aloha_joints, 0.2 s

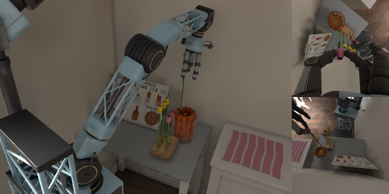R joints 20 31 31 61 -6 99 143, 757 3 1249, -14 15 -98, -71 -70 0, 18, tips 0 -22 176, 30 94 176, 0 19 178, -30 95 176. Torso joints 415. Base. Camera -316 -678 1806, 64 57 -51, 68 -74 2
[0.349, 0.541, 0.537, 1.061, -0.103, 1.728, 2.497, 0.12, 0.000, -0.022, 0.176, 0.030, 0.094, 0.176, 0.000, 0.019, 0.178, -0.030, 0.095, 0.176, 0.415, 0.000, 0.000, 0.000]

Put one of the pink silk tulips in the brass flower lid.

[0.312, 0.609, 0.528, 0.973, -0.123, 1.741, 2.543, 0.02, 0.000, -0.015, 0.173, 0.030, 0.094, 0.176, 0.000, 0.008, 0.174, -0.030, 0.095, 0.176, 0.414, 0.000, 0.000, 0.000]
